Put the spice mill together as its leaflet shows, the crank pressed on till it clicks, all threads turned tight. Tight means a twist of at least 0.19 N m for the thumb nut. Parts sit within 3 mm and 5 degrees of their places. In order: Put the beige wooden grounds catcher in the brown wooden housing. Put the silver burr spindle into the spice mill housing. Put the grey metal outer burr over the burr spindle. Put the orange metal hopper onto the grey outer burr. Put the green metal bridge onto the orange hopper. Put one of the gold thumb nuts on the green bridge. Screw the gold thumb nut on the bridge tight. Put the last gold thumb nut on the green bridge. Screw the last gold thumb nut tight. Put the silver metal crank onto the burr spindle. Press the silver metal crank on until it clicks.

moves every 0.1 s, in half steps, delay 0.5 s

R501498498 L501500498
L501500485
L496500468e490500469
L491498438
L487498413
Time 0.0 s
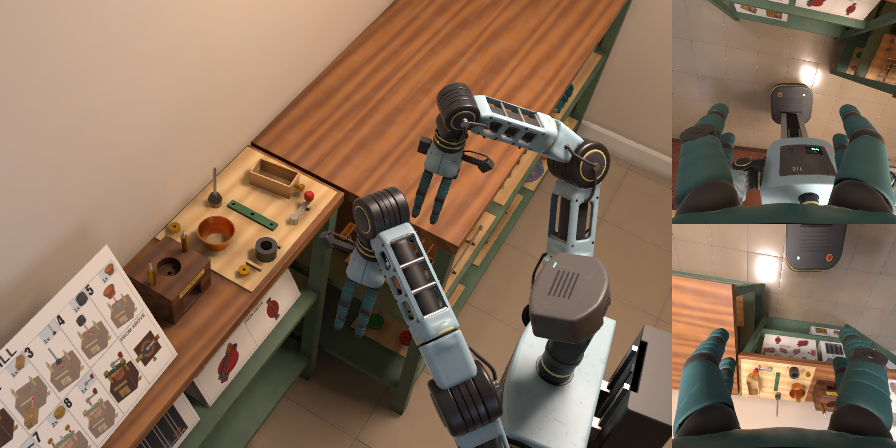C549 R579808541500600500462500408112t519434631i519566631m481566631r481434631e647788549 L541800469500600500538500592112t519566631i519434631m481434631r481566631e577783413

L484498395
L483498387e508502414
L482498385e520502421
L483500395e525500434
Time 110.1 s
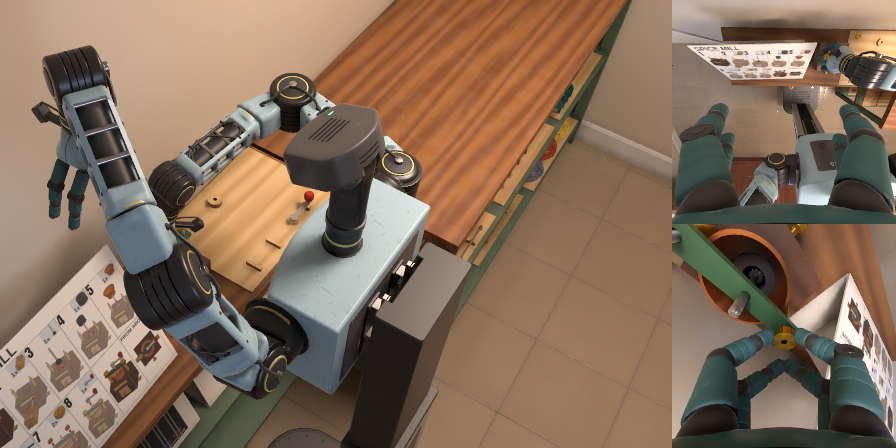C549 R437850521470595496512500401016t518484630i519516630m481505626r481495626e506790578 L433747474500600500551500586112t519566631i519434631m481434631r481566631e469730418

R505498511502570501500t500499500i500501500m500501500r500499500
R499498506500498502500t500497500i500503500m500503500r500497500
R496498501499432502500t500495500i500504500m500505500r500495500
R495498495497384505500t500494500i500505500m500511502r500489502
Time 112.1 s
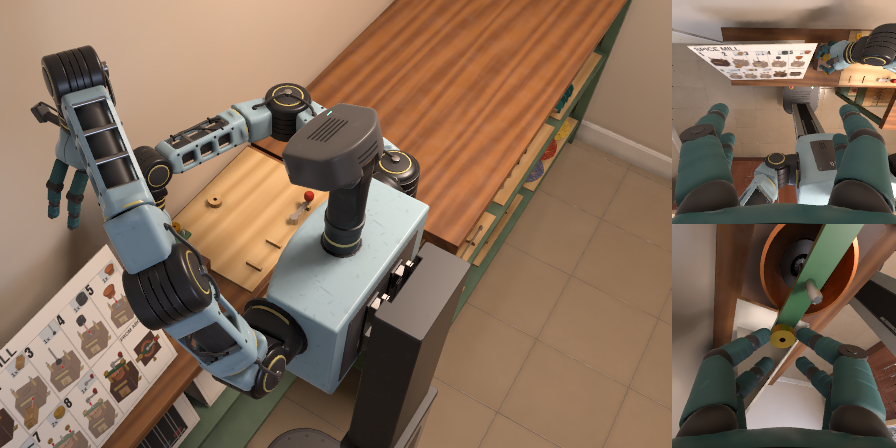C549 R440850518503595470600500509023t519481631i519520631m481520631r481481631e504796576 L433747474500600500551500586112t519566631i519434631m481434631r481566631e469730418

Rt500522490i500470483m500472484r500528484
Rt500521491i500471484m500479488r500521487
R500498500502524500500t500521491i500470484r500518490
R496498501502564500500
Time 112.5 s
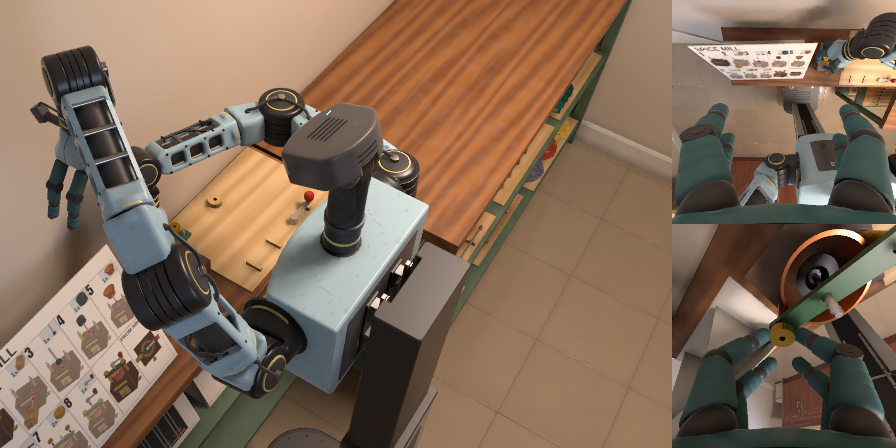C549 R442850518509595470596500530021t519480631i519517631m481516630r481485631e502796574 L433747474500600500551500586112t519566631i519434631m481434631r481566631e469729417

R492498502500602500500e524490529
R490498502500622500500e526484531
R491498506498628500500e526478529
R492498508498630500500
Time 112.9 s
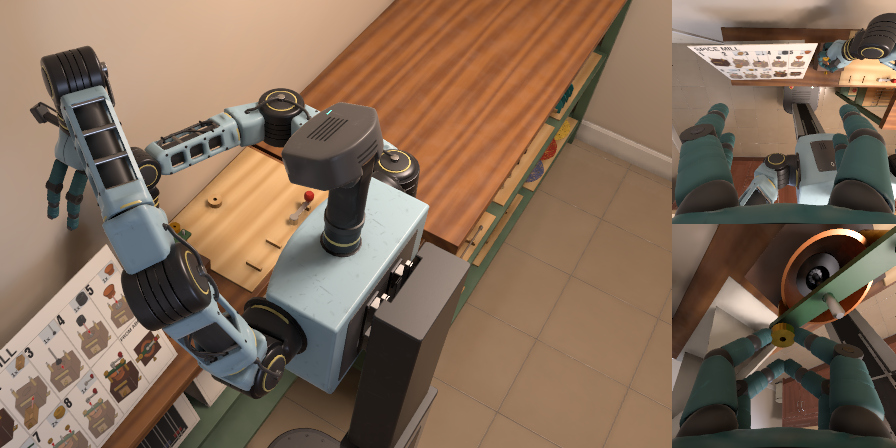C549 R441850518508595470596500527018t519482630i519516630m481505626r481495626e502796574 L432747474500600500551500586112t519566631i519434631m481434631r481566631e469729418

R492498510498630500500
R495498512500630500500
R498498515500628500500
R499498515500628500500
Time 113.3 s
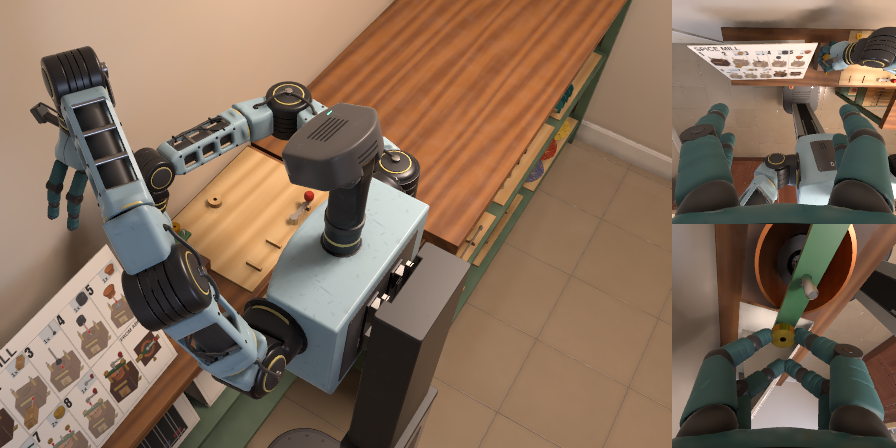C549 R439850518489595472593500463018t519482630i519516631m481506626r481495627e506794579 L433747474500600500551500586112t519566631i519434631m481434631r481566631e469730418

R502498516500630500500e474480471
R506498515500630500500e468482463
R508498517502630500500e464484455
R512498514502628500500
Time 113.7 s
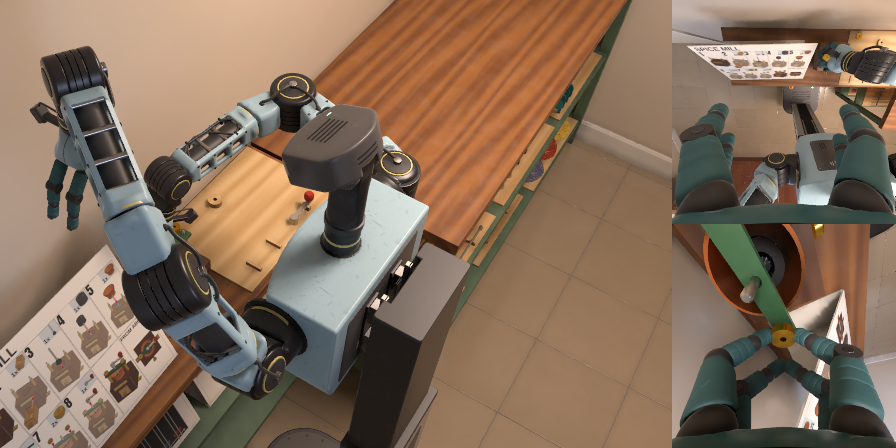C549 R437850520472595488540500408018t519482630i519516631m481506626r481495627e507791579 L432747474500600500551500586112t519566631i519434631m481434631r481566631e469730418

R511498512502616500500t500510496i500483493m500491495r500509495
R513498509500590500500t500499500i500499500m500499500r500500499
R507498504500534502500t500498500i500502500m500502500r500498500
R502498500500462502500t500496500i500503500m500504500r500496500
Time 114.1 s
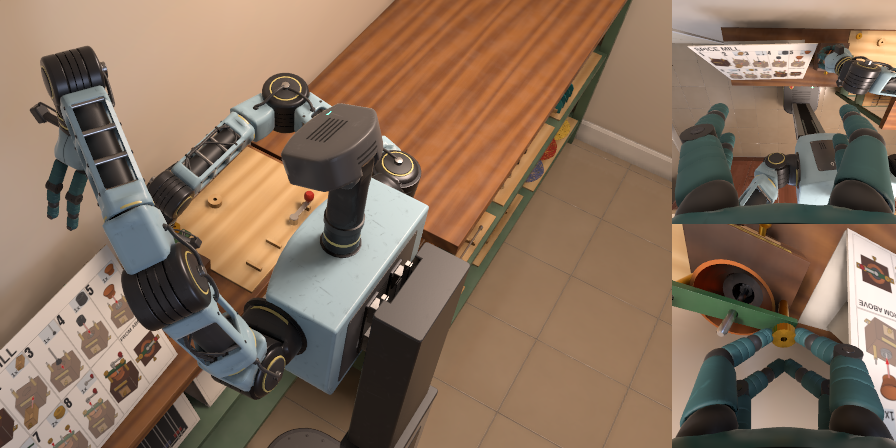C549 R436850523471595511464499407018t519483630i519517631m481506626r481495627e502788574 L432747474500600500551500586112t519566631i519434631m481434631r481566631e469730418

R499498494499404502500t500496500i500503499m500504500r500496500
R498498490497372503500e540498552
R499498488497364505500t500501500i500502499m500502500
R501498487499362504500t500501500i500501500
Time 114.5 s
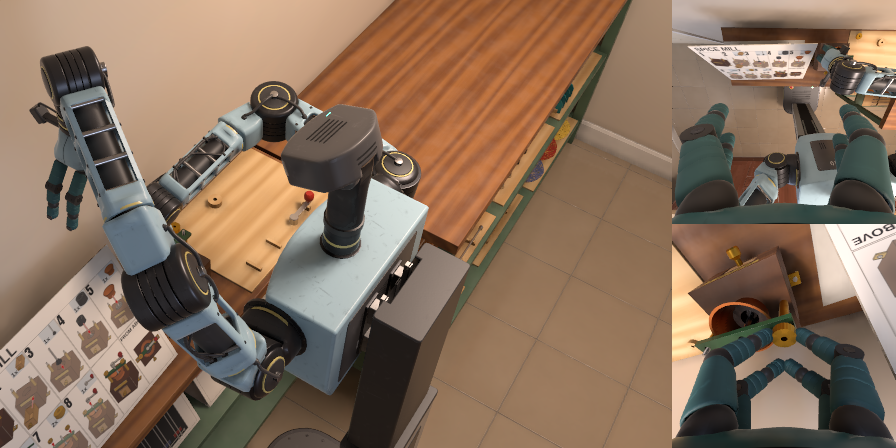C549 R438850524481595524420500440021t519481630i519519631m481507627r481493627e498788568 L432747474500600500551500586112t519566631i519434631m481434631r481566631e469730418

R502498485501364504500i500501500m500505501r500495501
R504498484502364501500t500499501m500508503r500491503
R507498486504364501500t500498501m500510503r500490503
R509500487504364501500t500498501m500508503r500491503e498516500
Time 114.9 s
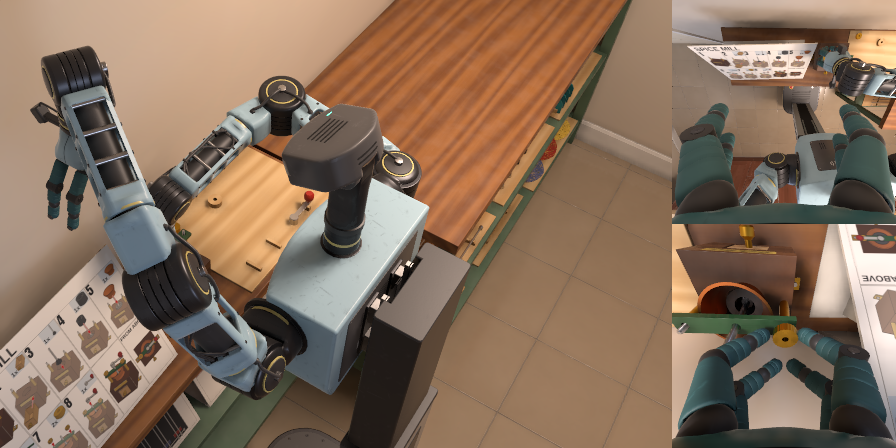C549 R437850523470595507473498404028t519478630i519522631m481511627r481490627e504788576 L433747474500600500551500586112t519566631i519434631m481434631r481566631e469730418

R512500491502364501500m500506502
R515500492500364502500t500499500r500496501
R515500494500364500500t500505500i500496500m500497501r500504501
R516498496500362500500t500505500r500504500e466514463
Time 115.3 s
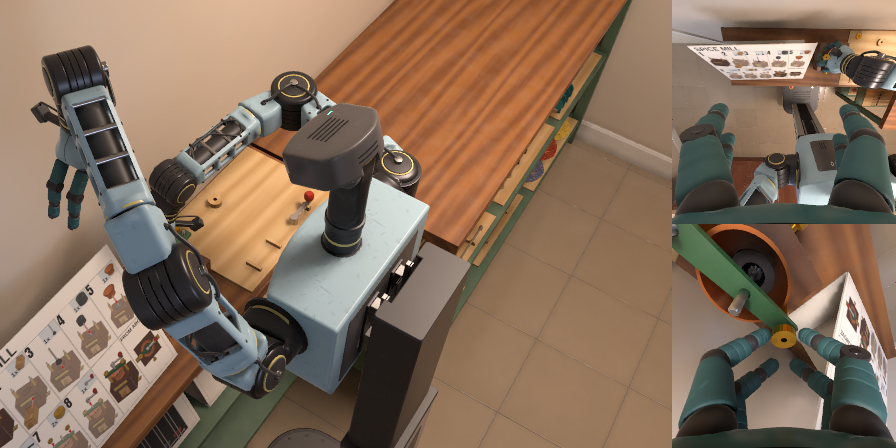C549 R437850520473595483552499414028t519478631i519523631m481517629r481483629e508791580 L433747474500600500551500586112t519566631i519434631m481434631r481566631e469730418

R514498499500386500500e468508463
R510498500500430502500t500499500i500496500m500495500r500505500e480502476
Ri500496500m500496500e491500490
Rt500504499i500496499m500495499r500504499
